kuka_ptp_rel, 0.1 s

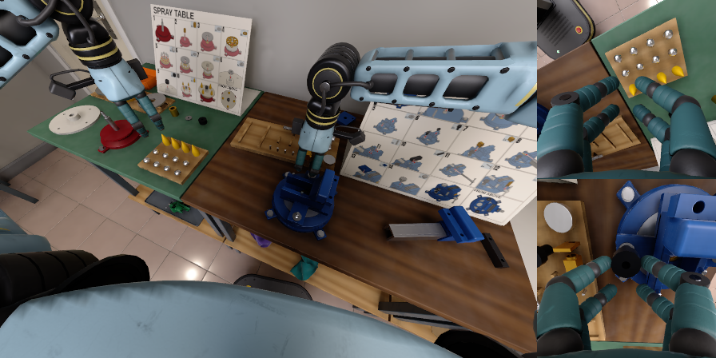R joints 116 21 -108 100 -67 79 81, 428 -30 94, 0 0 -100, -99 15 0, 30, tips 18 -23 131, 19 23 131, -19 19 130, -19 -19 130. L joints 106 77 -81 111 -77 112 89, 399 350 181, 0 0 -100, 62 79 0, 16, tips 19 17 131, 19 -16 131, -19 -16 131, -19 16 131. Torso joints 617. Base. Camera 123 15 455, 55 10 -83, 19 -98 0

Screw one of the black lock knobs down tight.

R: PTP_REL {A1 0.61, A2 0.02, A3 -0.60, A4 -0.20, A5 0.84, A6 -0.65, A7 1.19}
R: GRIP(25.6)
R: SET_thumb({thumb_x 0.0, thumb_y 1.2, thumb_z 0.9})
R: SET_index({index_x 0.0, index_y -3.6, index_z 0.0})
L: PTP_REL {A1 0.10, A2 -0.07, A3 0.07, A4 -0.09, A5 0.08, A6 0.15, A7 0.01}
SET_torso({t1 -1.0})
